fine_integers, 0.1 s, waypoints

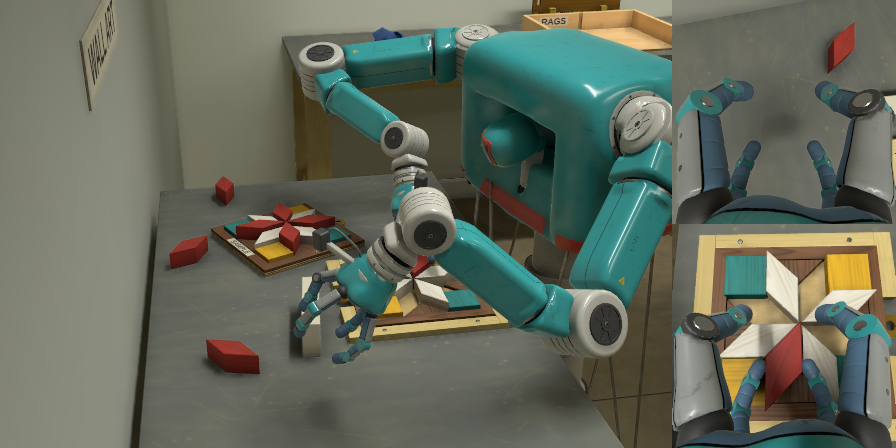R 313 26 62, 14 63 -77, 57 -69 -46, 66, tips 0 -45 123, 45 0 123, 0 34 124, -35 0 124. L 597 311 136, 58 -27 -77, 20 -87 46, 75, tips 0 45 123, 44 0 123, 0 -44 123, -44 0 123. Base. Camera 929 1269 759, -31 -85 -42, -93 35 -2
31252,2585,6211,-23973,-6852,-4365,6634,0,-4528,12309,4473,0,12327,0,3446,12410,-3476,0,12392,59731,31074,13572,25915,4726,7794,7548,0,4480,12339,4405,0,12286,0,-4408,12286,-4405,0,12286,0,0,0

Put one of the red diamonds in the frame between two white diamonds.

31252,2585,6411,-23998,-6881,-4443,8201,0,-5056,12309,4995,0,12327,0,4771,12308,-4612,0,12301,59683,31151,13587,25912,4626,7832,7617,0,4466,12339,4439,0,12289,0,-4439,12288,-4439,0,12288,32,7,-13
